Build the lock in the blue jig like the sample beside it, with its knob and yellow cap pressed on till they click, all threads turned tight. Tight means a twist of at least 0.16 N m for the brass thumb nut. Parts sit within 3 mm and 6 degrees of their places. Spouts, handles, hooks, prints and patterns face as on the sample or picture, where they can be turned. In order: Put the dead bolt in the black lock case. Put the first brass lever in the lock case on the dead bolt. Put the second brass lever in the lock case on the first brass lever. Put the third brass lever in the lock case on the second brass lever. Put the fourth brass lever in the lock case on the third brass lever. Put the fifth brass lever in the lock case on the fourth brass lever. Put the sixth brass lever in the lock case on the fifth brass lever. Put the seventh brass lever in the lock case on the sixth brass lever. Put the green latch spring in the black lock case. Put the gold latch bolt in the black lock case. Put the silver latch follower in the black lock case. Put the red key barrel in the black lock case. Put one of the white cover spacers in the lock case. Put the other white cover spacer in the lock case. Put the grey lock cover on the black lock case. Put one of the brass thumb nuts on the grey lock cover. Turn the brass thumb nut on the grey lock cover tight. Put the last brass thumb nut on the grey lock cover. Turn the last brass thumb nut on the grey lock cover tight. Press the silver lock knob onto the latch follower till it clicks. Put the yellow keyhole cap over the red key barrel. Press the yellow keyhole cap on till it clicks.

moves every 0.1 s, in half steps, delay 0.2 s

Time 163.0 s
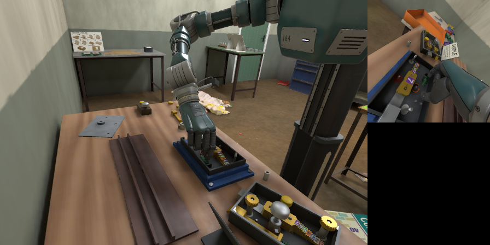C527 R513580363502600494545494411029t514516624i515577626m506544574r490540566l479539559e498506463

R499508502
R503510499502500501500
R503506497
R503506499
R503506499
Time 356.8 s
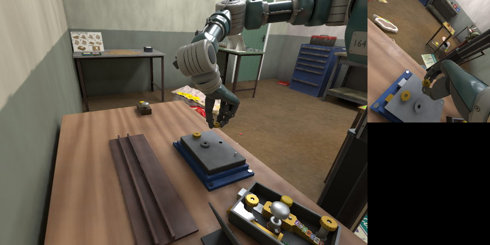C527 R526567379500600499577501563016t516530624i523562625m505560625r490543556l478542551e536494432

R535500426500438500500e509494416
R527504440499450502500
R521516457499464502500
R514522475500480500500
R506522490500492500500
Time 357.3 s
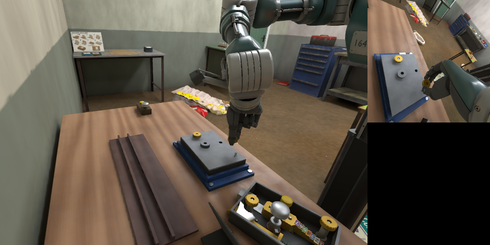C527 R534567360500600500533500594016t515530624i523561625m506561625r490543556l478542551e537493411

R503514499
R502506501
hold
hold
hold
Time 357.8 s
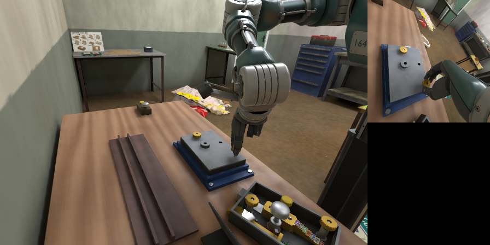C527 R536572357500600500525501597016t515530624i523561625m506561625r490543556l478542551e538495407

hold
hold
hold
R502500501
hold
R502502501
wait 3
R504502501500498500500
R506506502500496500500
R507510503
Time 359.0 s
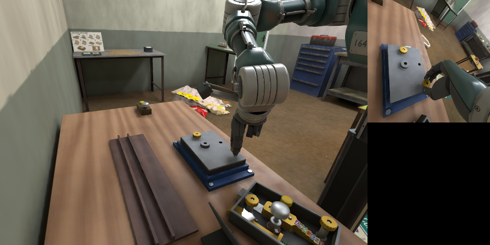C527 R536572358500600499525501597016t515530624i523561625m507561625r490543556l478542551e538495407

R507510503
R506508502
R502506501
hold
hold
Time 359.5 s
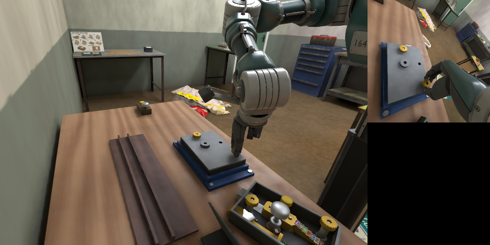C527 R537574358500600499523501597016t515530624i523561625m507561625r490543556l478542551e539496407

hold
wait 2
R503502499
R503504499502498501500
R503506499
R503504499500496500500
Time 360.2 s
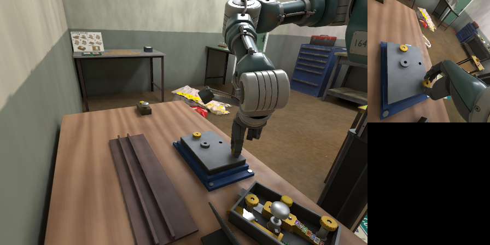C527 R536575358500600499523501597016t515530624i523561625m507561625r490543556l478542551e539497407

R503504499
hold
hold
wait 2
R501502498500544500500t501509498i499495499m500496499
R501502498500586500500t501500500i500499500m500499500e501524520
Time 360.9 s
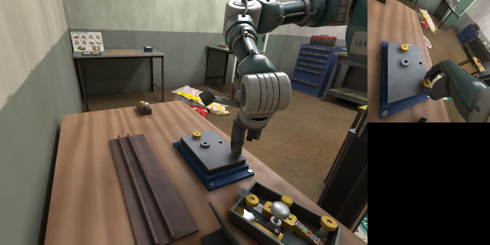C527 R537575359500600500521500598016t515530624i523561625m507561625r490543556l478542551e539497407

R501504498500612500500t500499500i500500499m500499500
R501504498500616500500i500499500m500499500e497528546
R503504499500618500500t500501500
R503500499498618499500e495520580
R503500499498618499500i499498499m500498499
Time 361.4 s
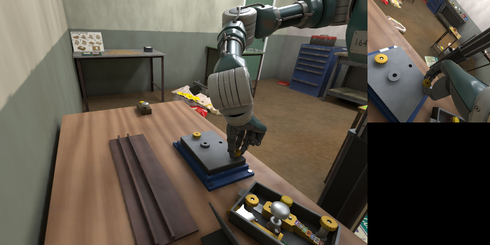C527 R536576358499600500577500564019t515529625i524563625m506562626r490543556l478542551e539502413

R500500500500618500500e502512600
R500500500500618500500i499497499
R501498498499618502500t501502499i499497499e514504608
R501498498497618501500i499496499m500497498
R500498500497614501500e519486595
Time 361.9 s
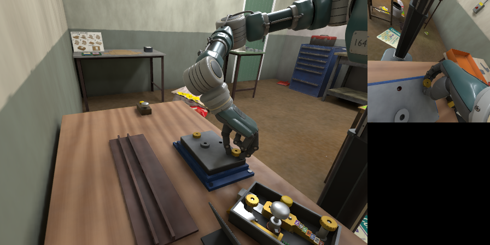C527 R536576358499600501598501479019t514529625i524564626m507563626r490543556l478542551e539506435

R502498501498602499500t501502500m500497499
R500498500500590500500t501505499i500496499r500497510l501497509
R502500501500580500500t501511497i500494498m499494498r500498507l501498507
R502500501499576502500t502517495i499491497m499492497r500499503l501499503e510490534
R504500500497572501500t502515496r500500497l501500498
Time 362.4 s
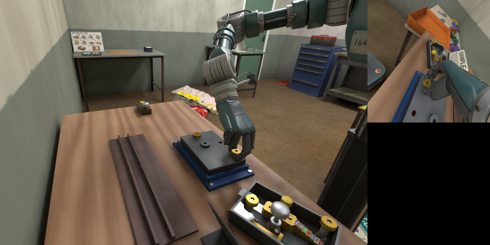C527 R536576358499600501534501406018t515529624i523563626m507562625r490542558l478541552e543503456

R504498500498572499500t502514496r500500497l501500498
R505500498500578500500t502512497m500494498r500500497l500500498
R503500497502588501500t502511497i499492498l500500498
R503498499501598503500t502510497i499493498m500495498r500501497
R503500499499606502500t502509497i499494498l500501498
